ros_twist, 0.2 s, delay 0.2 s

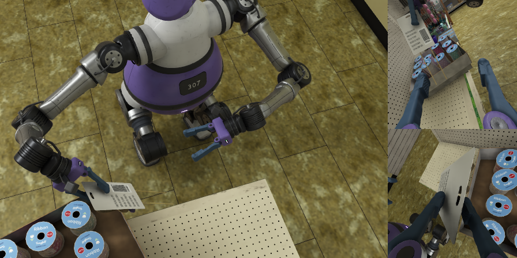R 471 -475 432, 49 47 -73, 8 -86 -50, 28. L 432 -158 361, -16 -94 -29, -94 23 -25, 90. Camera 901 -455 1456, -41 26 -87, 49 87 3

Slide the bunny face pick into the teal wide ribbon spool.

right_twist: {linear: {x: -0.059, y: -0.108, z: 0.052}, angular: {x: -0.59, y: 0.21, z: -0.28}}
right_gripper: {position: 0.022}
left_twist: {linear: {x: 0.000, y: 0.000, z: 0.000}, angular: {x: 0.00, y: 0.00, z: 0.00}}
left_gripper: {position: 0.090}
